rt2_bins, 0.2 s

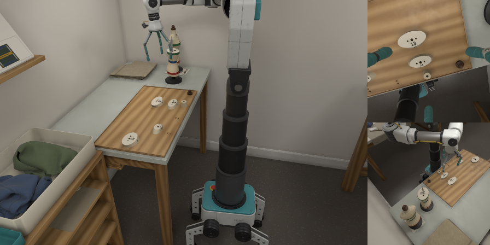R 440 -370 1084, -9 3 -99, -81 -59 6, 131, tips 0 -72 199, 63 36 199, -62 36 199. Base. Camera 44 1159 1652, 15 -83 -55, -99 -16 -3

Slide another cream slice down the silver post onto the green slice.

0 130 163 113 130 131 134 63 128 128 128 128 128 128 128 128 128 128 128 128
